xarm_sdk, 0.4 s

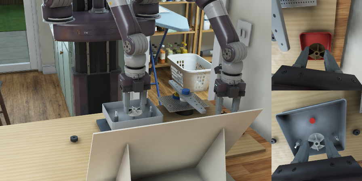R 496 5 990, 0 0 -100, -1 100 0, 47. L 559 328 959, 0 0 -100, 22 98 0, 47. Base. Camera 1502 -314 1519, -87 28 -40, 30 95 2
right.set_servo_cartesian([496.4, 5.3, 989.8, 179.9, -0.2, -179.7])
right.set_gripper_position(423)
left.set_servo_cartesian([559.1, 327.9, 958.8, 179.7, 0.1, 167.3])
left.set_gripper_position(421)
base.move(0.0, 0.0, 0.0)

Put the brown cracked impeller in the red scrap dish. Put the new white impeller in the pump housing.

right.set_servo_cartesian([496.1, 4.6, 985.0, 179.9, -0.2, -179.7])
right.set_gripper_position(334)
left.set_servo_cartesian([559.1, 326.2, 945.0, 179.7, 0.1, 167.3])
left.set_gripper_position(334)
base.move(0.1, -0.1, 0.0)
